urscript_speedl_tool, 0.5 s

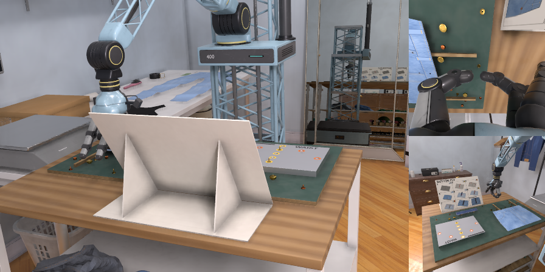R -295 419 1337, 0 100 0, -44 0 -90, 12, tips 0 -19 158, 30 125 157, 0 17 161, -30 122 160. Base. Camera 520, -2 29 96, 100 7 0

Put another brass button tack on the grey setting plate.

speedl(in_tool([-0.033, 0.012, 0.112, 0.01, 0.00, -0.02]), a=5)
rq_move(234)
set_thumb([0.000, 0.000, 0.000])
set_index([0.000, 0.000, 0.000])
set_middle([0.000, 0.000, 0.000])
set_ring([0.000, 0.000, 0.000])
set_base([0.000, 0.000, 0.000])
